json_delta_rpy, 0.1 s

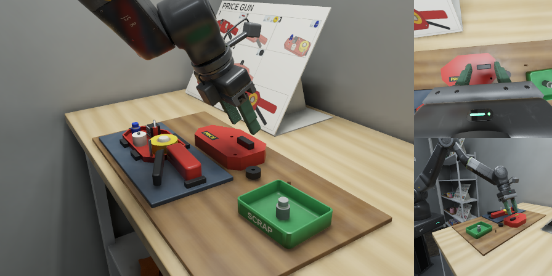R 720 154 88, 42 -16 -89, -37 -93 0, 52. Camera 177 -204 347, 70 58 -41, 62 -78 -5

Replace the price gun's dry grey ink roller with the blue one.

{"arm": {"position": {"x": 0.2, "y": -0.5, "z": -0.7}}}
